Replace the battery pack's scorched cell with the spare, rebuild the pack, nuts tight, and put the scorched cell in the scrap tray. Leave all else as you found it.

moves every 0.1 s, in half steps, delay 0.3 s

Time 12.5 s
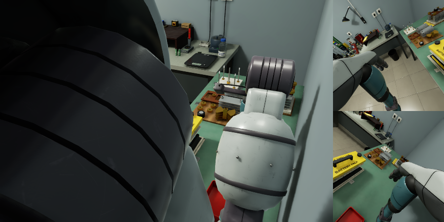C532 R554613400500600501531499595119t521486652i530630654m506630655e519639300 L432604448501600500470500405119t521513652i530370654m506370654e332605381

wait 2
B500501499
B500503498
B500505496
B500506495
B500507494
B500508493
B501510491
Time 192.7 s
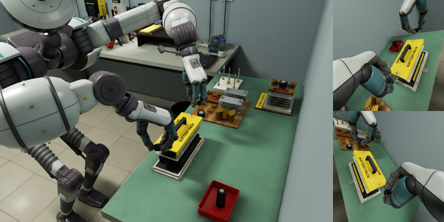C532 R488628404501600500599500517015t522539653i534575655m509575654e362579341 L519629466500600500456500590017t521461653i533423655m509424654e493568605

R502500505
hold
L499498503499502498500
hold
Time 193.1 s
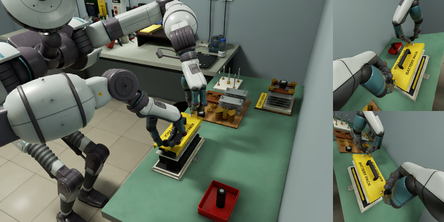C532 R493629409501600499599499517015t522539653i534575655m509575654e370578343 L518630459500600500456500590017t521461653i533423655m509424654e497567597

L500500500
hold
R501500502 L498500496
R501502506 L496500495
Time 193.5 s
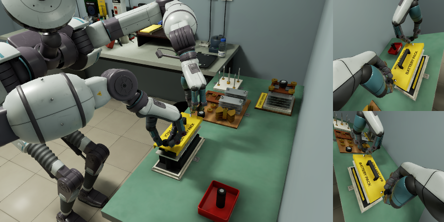C532 R493629410501600500599499517015t522539653i534575655m509575654e370578343 L518630459501600499456501590017t521461653i533423655m509424654e497567597

R500502511 L495502494
R500502511t499510497i499494498 L492502493
R502500510 L492502493
R502500510 L492500493
R501500508 L495500494
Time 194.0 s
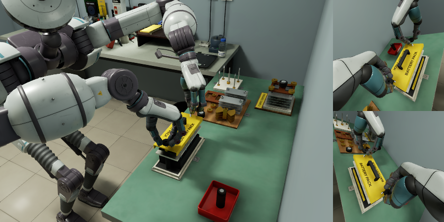C532 R493629411501600500599499517015t522539653i534575655m509575654e371578343 L517630458501600499456501590017t521461653i533423655m509424654e497567596

R501500506 L496500495
hold
R499502503
R500504500 L500502500
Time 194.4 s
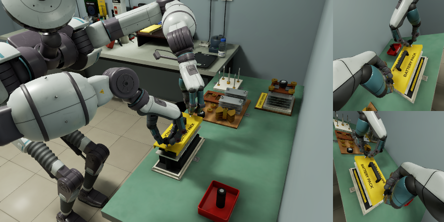C532 R494629413501600500599499517015t520539653i534575654m509575654e372578343 L516631456501600499456501590017t521461653i533423655m509424654e497567595

R500506500 L500504500
R499506498 L500506500t500491497i500504498
R500506500t502510498 L500506500
R500504500
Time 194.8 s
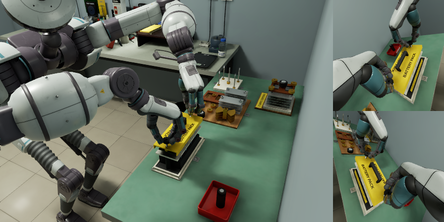C532 R494629413501600500599499517015t520539653i534575654m509575654e372578343 L516631456501600499456501590017t521461653i533423655m509424654e497567595

R500504500 L500504500
R500506500 L500506500
R500508500 L500508500
R500508500 L500506500
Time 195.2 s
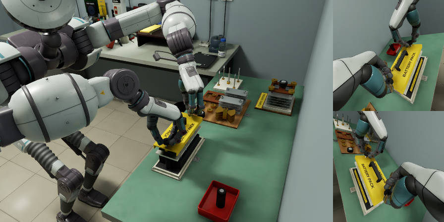C532 R494630413501600500599499517015t521539653i534575654m509575654e372579343 L516632456501600499456501590016t521460652i534423654m509424655e498568595

R500506500 L500506500
R500504500 L500504500
L500504500
R499504498
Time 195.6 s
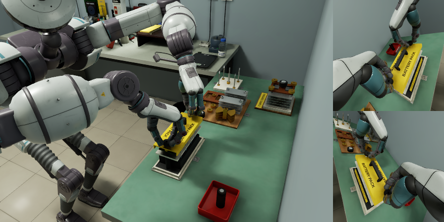C532 R494632413501600500599499517015t521539653i534575654m509574654e372580343 L516633456501600499456501590016t520460652i534423654m509424654e498568595

L500504500
R500500500 L500500500
hold
L502500499t502492498m500504498
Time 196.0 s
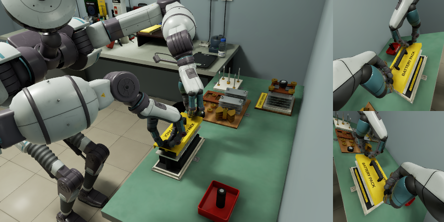C532 R493632413501600500599499517015t521539653i534575654m509574654e372580343 L515634456501600499457501590016t520460652i534423654m509424654e498569595

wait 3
R501500497500494500500 L502500499500494500500
R501500497500486500500 L502500499500486500500
R501500497502472499500 L499500498500470500500
R501502497503456501500 L499500498500456500500
R499502498501440502500t499510497 L499500498500440500500t503493499m500502499e506478469
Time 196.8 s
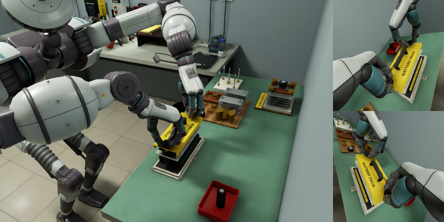C532 R493632413501600500598499518015t521539653i534575654m509574654e372580343 L516634456500600499455501590016t521460652i534424654m509425654e498569595

R500502500500428500500 L501500497500430500500
R500502500500422500500t495509497i499493498m500497499 L501500497500422500500t505492499m499503499e511468436
R500502500501418502500 L499500498500418500500t505491498
R501502502501414502500t491510497i499491497m501499500e558526518 L497500497502414499500e513468411
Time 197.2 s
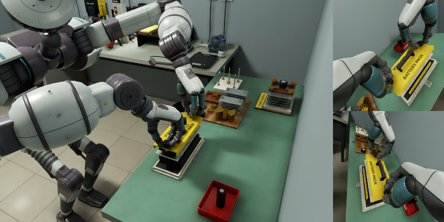C532 R493632413501600500589499545015t525540653i534576655m509573654e372583343 L515634456500600499432500573015t519460652i534424654m509424654e499566591

R499502503501404502500 L498502495502406499500t507491498
R500500500500398500500e590520534 L499502494502400499500t509491498i498504499e511474383
R500502500501394502500 L502502495502396499500
R498502501499394503500t500508498i498490497m500501500e601506549 L501502497503396501500m500503499e505488384
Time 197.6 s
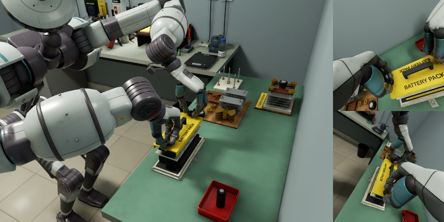C532 R494632413501600500552500586014t522540653i534577655m508572653e380589345 L515634456499600498403500526014t517460653i534424654m508427653e501561578

R496502502497394503500 L498502496503396501500e493472387
R494500501496396502500i498490498m501506502 L500500496503396501500t510489498e479446393
R497500499496402502500i498488497m501502501e579476554 L500500496504402500500e470438404
R497502499496410502500e564442550 L499500498503412501500i500502500e474456422
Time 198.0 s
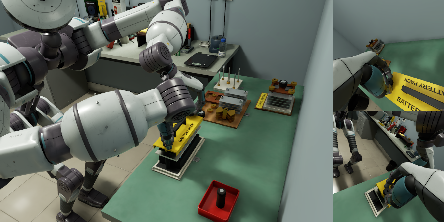C532 R495633413502600501483499599012t520541653i534579655m508568652e399593352 L516634456500600498410499456015t517462653i533425654m508426653e502558557

R497500497495426502500i499490497e545424541 L500500500501428502500e479468444
R498500495495446502500e529430531 L500500500501444502500m500506497e481472458
R500500496496466500500e519450522 L501500497501464502500
R500500496497480499500 L501500497501480502500t502489497i499503499m500506498
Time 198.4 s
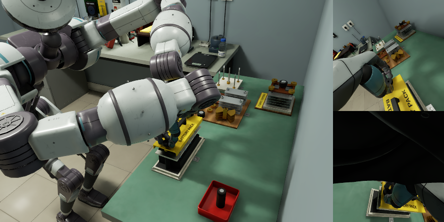C532 R494633414502600502425500566013t520541653i534578655m509571653e414588362 L516634455502600499457499410017t522461653i533425654m508424654e498548539

R500500496498490501500e505488506
hold
hold
R498500496497506499500e495486498 L500500500500504500500
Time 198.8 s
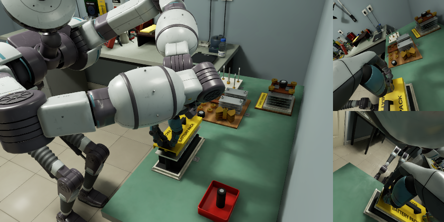C532 R494632413501600501410501543015t521540653i534577655m509573654e418578367 L516634455501600499485499401015t523460653i534425654m508424654e495545533

R498500496497514499500e492478497 L500500500500512500500
R498500496497528499500e486472493 L500500500500528500500
R500502496500544500500 L500500500500544500500
R500500496500564500500e459496468 L500500500500564500500e498492516
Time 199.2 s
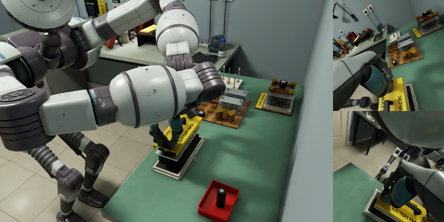C532 R494633413500600501409500542014t522540653i534577655m509573654e418576367 L516634455501600500484500401015t522460653i533425654m508424654e495545533

R498502496500580500500i498491497m500497499 L500500500500580500500t499490497i500503499e495480548
R499500498500594500500 L499500503499592498500
R499500498500602500500t503508498 L499500503497600499500e513512593
R499500498500606500500 L501502502500602500500e528552612
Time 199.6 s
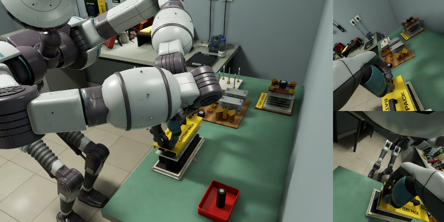C532 R494633413501600500425500566014t519540653i534576655m509574655e413573364 L516634455500600500456500410015t525460653i533425654m508425654e495543536

R499500498500606500500 L501502502498604501500t498491498m500506497e529572623
R497500499501606497500 L501500502498604501500e523582630
R497500499501606497500 L502500504498602501500
R497500499503598497500 L502500504497594499500
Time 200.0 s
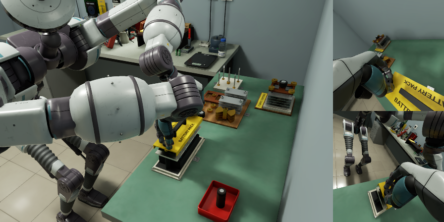C532 R494633413500600499483501599014t519540653i534576654m509574654e398572354 L515634455500600500409500458015t524460653i534425654m508425654e497545553

R498500501503588497500t503509498e431456487 L502500504497584499500e490532594
R498500501503578497500 L503500503498576501500
R500500500501568497500e465436509 L503500503498568501500t497491498
R500500500502562499500 L503502503497560503500e491524552
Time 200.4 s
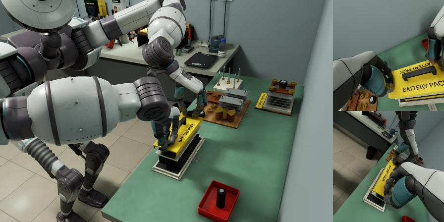C532 R494633413500600499552501586014t519540653i534576654m509574654e380567348 L515634455500600501404500527015t524460653i534425654m508425653e500558576

R499500503500560500500e486440517 L503500501497556503500
R499500503499560498500e491472509 L503500501499558503500
R499500503499560498500e497502499 L503502501498558501500
R501500502499560498500t504510498e505526491 L503502501498558501500
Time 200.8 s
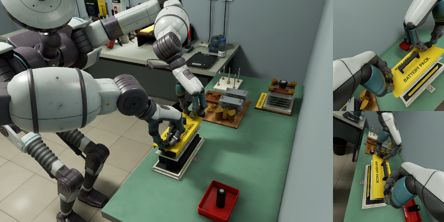C532 R493633413500600500586500551015t520539653i534576654m509573654e372554349 L515634456501600500428500569015t524460653i534424654m508425654e498562589

R501500502500560500500e517544488 L504502500499560503500
R502500504500564500500e528554490 L504502500499564503500t497491497i499503500m500507497e512556503
R503502503499568498500e541560493 L504502500499566503500
R503502503499572498500e552548503 L503502501499570503500e517564479
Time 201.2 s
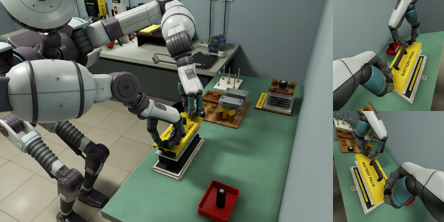C532 R493632413500600500599500512015t520539653i534575654m509573654e372553350 L515634456501600500461501592015t523460654i534424654m508425654e497566594

R503500503500578500500t503509497i498493498m500499499 L504502500501576502500
R502500504498582501500t503509498 L504502500502582504500
R504500505498590501500e588476546 L504502498502590504500e525536428
R503500503498598501500t503510498 L504502498502598504500
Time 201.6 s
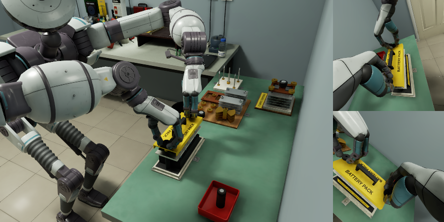C532 R493633413501600501594499466015t520539654i534575654m509573654e379563348 L515634456502600499507500600015t523460653i534424655m509425654e500576593

R503500503498602501500e600464567 L504502498503602501500e525522399
R503502503498604501500e598468572 L503502497503604501500
R503500503496604502500e589468572 L501502497503604501500t497492498e516496388
R505502502499604503500e580468571 L501502497504604500500e510486386
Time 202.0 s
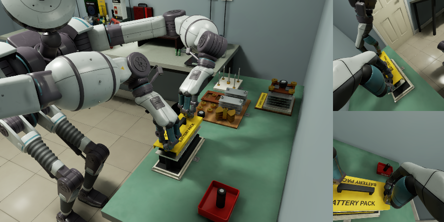C532 R493633413501600502557501418015t520539653i534575654m509573654e395561356 L516634456501600499563500577015t522460653i534424655m509424654e505585581

R505502502499600503500e564450574 L501502497504600500500
R504500500499594503500t504509498i499494498e554458566 L501502497504592500500t498493498i500502499m500506498e501480405
R504500500499580503500t502504499i500497499m500499500e539470553 L501502497504578500500t499497499i500501500m500502499e494466428
R504502500499562503500t500499500i500501500m500500499e529470544 L501500497504562498500t501500500i500499500m500499500e495464445
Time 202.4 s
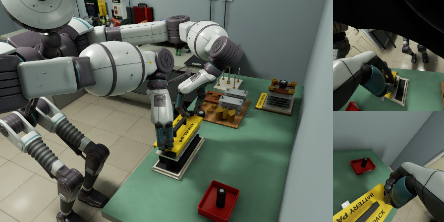C532 R494633414502600501488501401015t520539653i533575654m509574654e411554369 L516634456501600498599499516015t521460653i534425655m509424654e508586560

R503502501500542500500m500501500e517474532 L499500498504542498500t501500500
R503500501500526500500t501499500 L500502500502524499500t500501500i500499500m500499500
R503500501501508502500t501499500i500501500m500501500 L500500500502506499500i500499500
R503498501501494502500t501498500i500502500m500502500 L500498500502492499500t499502500i500497500m500497500
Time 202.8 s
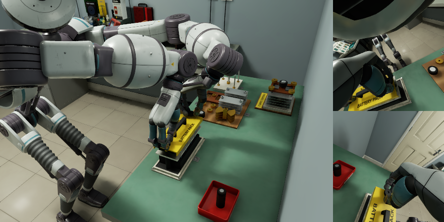C532 R494633413501600500437501422016t519539653i534576654m509574654e419547380 L516634456501600499592499460016t521460653i534424655m509423654e507581546

R501496502500476500500t501494500i500506500m500507500 L501498502500476500500t500506500i499492500m500493500
R501496502500460500500i499508500m500509500 L501496502500460500500t500506500m500491500e502498528
R498496501500440500500i500505500 L501496502500440500500i500495500m500495501
R498496501500422500500t501499500m500503500 L499496503498422501500i500499500m500499501e503500565
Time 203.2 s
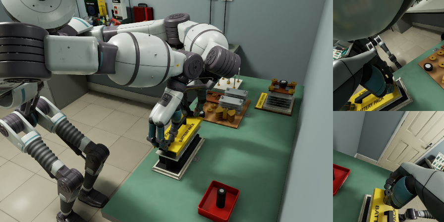C532 R494633413501600500430500428020t520537653i534578655m509577654e420545382 L516634455501600500588499453019t522462653i534422655m509422654e507580543

R497496499499410498500i500499500m500499500 L499498503498408501500
R498496501501402497500 L501494502498400501500e495496601
R496496502501398497500e426534423 L499496503496396502500
R497496499501396497500e416566406 L499496503496396502500
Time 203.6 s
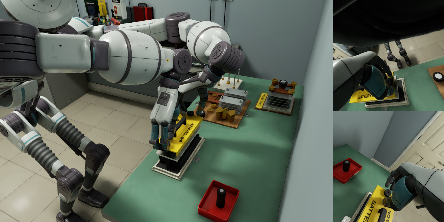C532 R494632414500600500463500407033t521532653i534585655m509585654e416543378 L516634456501600501600499490032t521468653i534415655m509415655e507580552

R497500497501396497500e409590400 L498496501496396502500
R498500496502398499500 L500496500496396500500
R498498495502404499500 L498496501496404500500e470464590
R498496496501414497500 L496498502496412500500
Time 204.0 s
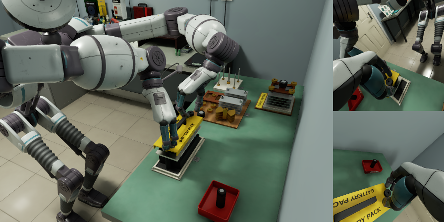C532 R494631414500600500533500405032t521532653i533584655m509584654e402548365 L516633456501600501582498558032t521468653i533416655m509415655e506578572

R499498498503420497500 L498498501496420500500e472446550
R499502498504428498500 L497500499496426500500
R500502496504432498500e445526474 L499498498497432499500
R501500497502436499500 L498498501497436499500
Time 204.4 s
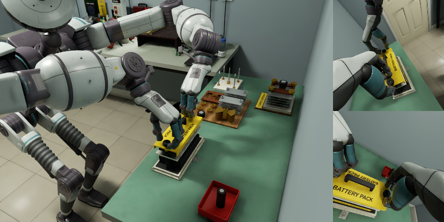C532 R493631413500600499585499447031t521532653i533584655m509584654e385559352 L516633456501600501528499596032t521468653i533416655m509416655e501571589

R501500497502436499500 L498498501499436498500e491476504
R499504498503436501500 L498502501500436500500e505520502
R501502497504436500500 L499504498500434500500e515544495
R504500498504434500500 L502502499499432498500e520552482
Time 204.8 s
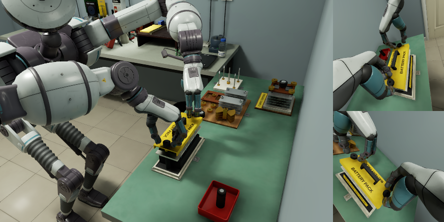C532 R493630413501600499600499493031t521532653i533584655m509584654e374564346 L516632456500600500480500598032t521468653i533416655m509416655e496559593

R502502499503430501500 L500502500499430498500e524560471
R501500497503428501500 L499500498499428498500e526552455
R501504497503426501500 L499502498500426500500
R504502498503424501500 L498500496502424499500
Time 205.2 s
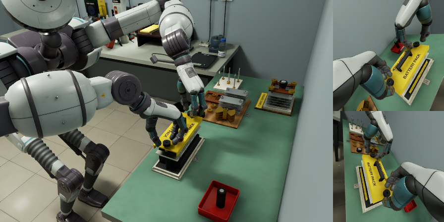C532 R493631413501600499593499538031t521532653i533584655m509584654e371570344 L515633456499600500438500579032t521468653i533416655m509416655e498566592

R502504499502418504500e561540514 L498502496502418499500e516478414
R503502501502408504500 L498502496502408499500e513464398
R503502501501400502500 L499502498502400499500e509460382
R503504501501396502500 L499504498504396500500e502452377
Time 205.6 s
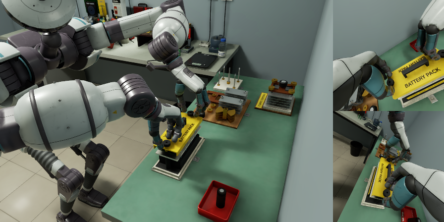C532 R494631413502600499562500579031t521532653i533584655m509584654e377578345 L515633456499600498407500538032t521468653i533416655m509416655e502572583

R501504502501396502500 L499504498504396500500e488428380
R502504504500396504500e601502555 L501502497504396500500e475412382
R502504504499398503500e595488560 L499502498504398500500e470422393
R502502504497402503500 L499502498503404501500e474448408
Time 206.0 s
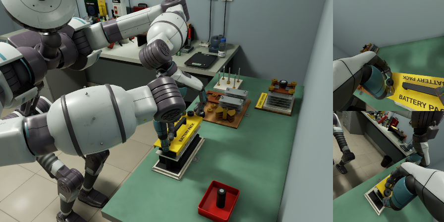C532 R494632412502600500499500600031t521532653i533584655m509584654e393584350 L515634455500600497404499471032t521468653i533416655m509416655e504565562

R502500504497414503500t500503500i500497500m500498501 L500502500503414501500t500496500i500504500m501503500e479466428
R502502504497430503500t500506500i500495500m500495501e551480541 L500500500503430501500t500494500i500506500m501505500e480468445
R502500504498448501500i500495500e534462531 L500498500503448501500i500506500m500506500e481470458
R499498503498468501500t500505500i500495500m500494500e519458522 L499496498501468502500t500495500i500506500m500506500
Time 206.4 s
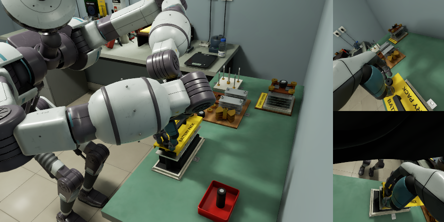C532 R494633412502600501434501575031t521532653i533584655m509584654e410583360 L516634455501600498446499416032t521468653i533416655m509416655e499550542

R498498501498482501500t500505500i500495500m500495500 L497498499501482502500t500499500i500501500m500501500
Rt500503499i500498499m500498499 L500502500t500497499i500502499m500501499
Rt500506498i500498499m500498498 Lt500493498i499504498m500502498
Rt500507498m500497498 L500500500500500500500t501491497m500503498
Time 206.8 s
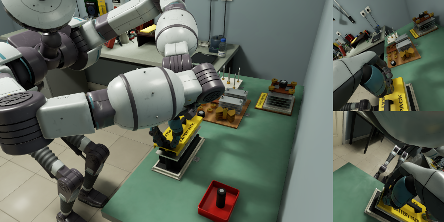C532 R494633413501600501410501544020t521538653i533578655m509578655e418577367 L516634455501600499482499402020t521463654i533422655m509422655e496545534

Rt500506498
R500500500498502501500i499497499 L500500500500502500500t501492498i500505499m499504499
R500500500498508501500 L500500500500508500500t501494499i500504499m499503500
R500498500500518500500m500496499e490494493 L500498500500518500500
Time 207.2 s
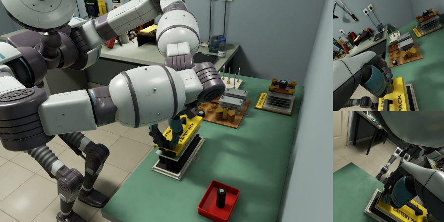C532 R494633413501600500409501541017t522540653i534577654m509577654e418576367 L516634455501600500486500401018t521461653i533423654m509423654e496546533

R499498498500532500500 L500498500500532500500m500502499e495486513
R498498501500548500500 L498500501500548500500
R497500499500568500500e456504465 L498500501499568498500
R499500498502586499500 L499500503499584498500e498480554
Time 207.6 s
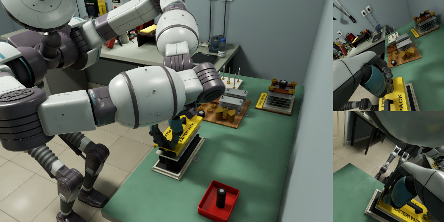C532 R494633413501600500411501546016t521540653i533577654m509577654e418576367 L516634455501600499480500402017t521461653i534423654m508423654e496545534

R499498498502596499500t502507498i500497499 L499500503500596500500t499493498i499504499m500502499
R497498499501602497500t502508498i500496499m500495498e409496444 L499500503500602500500t499492498i499505499m500503499e516520594
R497500499501604497500t502509498e399488446 L499500503500604500500t499491497e528558617
R498498501501604497500 L502500504497602499500
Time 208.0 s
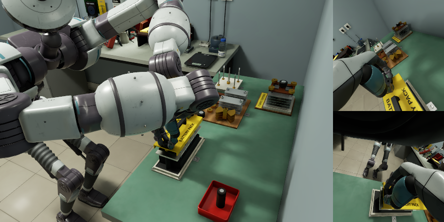C532 R494633413500600499440501580016t521540653i533576654m509577655e410576361 L516634455500600499439500420016t523460653i534423654m508424654e495542540

R498498501504604498500i499496499e401476459 L502500504497602499500e518576628
R497498499503602497500 L502498504497600499500
R500498500501592497500e421456481 L504500505498592501500
R498498501501584497500e438444493 L503498503498584501500
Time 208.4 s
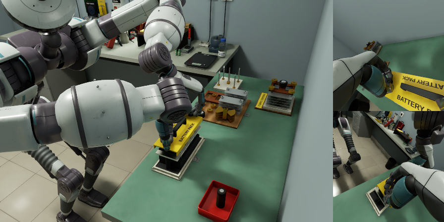C532 R494633413500600498508502600016t521540653i534576654m509576654e391574351 L515634455500600500402500480016t522460653i534424654m508424653e499549560

R500498500501574497500 L503498501498574501500
R500498500501566497500 L503500503496566502500
R501498502499560498500 L503500501496560502500
R501498502499560498500e485456511 L503500501498558501500e493520543
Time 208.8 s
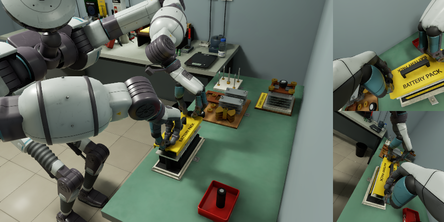C532 R493633413499600499567501574015t521540653i534576654m509576654e376565347 L515634456501600501410500544016t523460653i534424654m508424654e499559581

R501498502499560498500e492488501 L504500500499560503500t498492498
R500498500499560498500e501522493 L504500500499560503500
R502500499499562498500e511536491 L504500500499560503500
R503500501497564499500e525548491 L503500501499562503500e506542508
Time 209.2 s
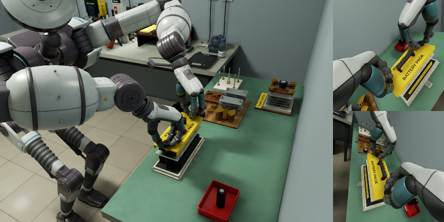C532 R493633413500600500592500538015t521540653i534576654m509576654e372555349 L515634456501600500438501579015t523460653i534424654m508424654e498565592

R501498502498568501500e537556494 L504500500499566503500e514564498
R503498501500570500500e547548501 L504500500499570503500
R503498501500574500500 L504500500501574502500
R501498502498578501500 L502500499501578502500
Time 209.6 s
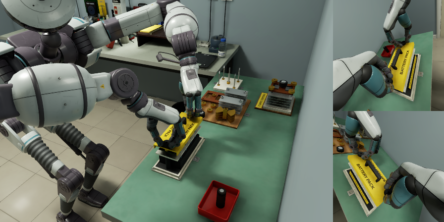C532 R493633413501600500600499496015t521540653i534576654m509576654e373561347 L515634456501600500477500597016t522460653i534424654m508424654e498569595

R501500502498586501500e582474540 L502500499502584504500
R503500501498594501500 L504500498502594504500
R503498501497600503500e601460564 L503500497501600502500e527526403
R503498501497604503500e602462571 L501500497503604501500
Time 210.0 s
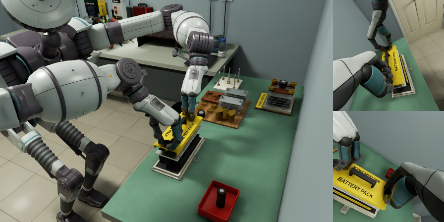C532 R493633414501600501585500447015t521540653i534576654m509576654e384566349 L516634456502600500527500596016t522460653i534424655m508424654e502580590

R503498501497604503500t503510497e593456575 L501500497503604501500
R501500502499604503500e582456575 L500500496503604501500e514494384
R501498502499602503500e570444578 L500500496504602500500e507486389
R503498501500598504500e556440576 L498500496504598500500
